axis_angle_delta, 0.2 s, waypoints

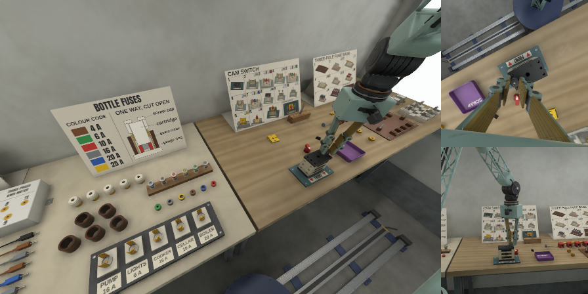R 628 -21 126, 0 0 -100, -20 98 0, 23. Base. Camera 55 238 602, 65 24 -72, 35 -94 0

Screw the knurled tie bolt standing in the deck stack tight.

position: 0.0 0.0 0.0; rotation: 0.00 0.00 1.00 4.0; gripper: 3.8
base: 0.0 0.0 0.0
